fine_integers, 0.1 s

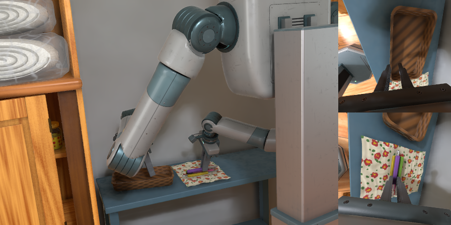R 534 -36 39, 45 -7 -89, 87 -19 45, 13. L 551 215 77, 11 -28 -95, 97 -18 17, 26. Base. Camera -785 769 650, 87 -43 -22, -46 -89 -8
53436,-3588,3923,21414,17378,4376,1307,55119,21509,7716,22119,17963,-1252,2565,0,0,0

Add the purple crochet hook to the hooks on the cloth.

53426,-3592,3418,21416,17389,4365,2807,55113,21515,7733,22120,17963,-1245,2565,21,3,1
